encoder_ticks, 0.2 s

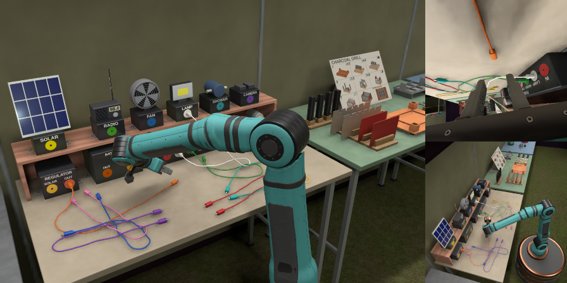R joints -42 3 110 -48 80 112, 602 271 86, 42 -61 -67, 82 57 0, 34. Base. Camera -638 446 819, 86 -25 -45, -28 -96 -1
1566,2085,3297,1498,2960,3325,34,0,0,2048

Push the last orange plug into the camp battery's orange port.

1570,2093,3302,1494,2955,3336,34,0,0,2048
